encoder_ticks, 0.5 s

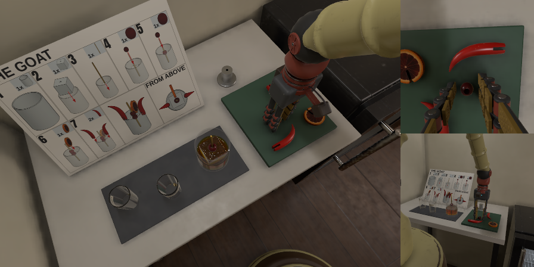R joints -4 21 43 76 0 40 -13, 626 46 23, -1 0 -100, -29 96 0, 36. Torso joints 258. Camera 366 274 610, 41 -3 -91, -21 -97 -7
2000,2282,2543,2915,2050,2501,1903,36,258

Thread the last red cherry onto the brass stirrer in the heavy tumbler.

1999,2285,2541,2913,2049,2503,1905,16,258
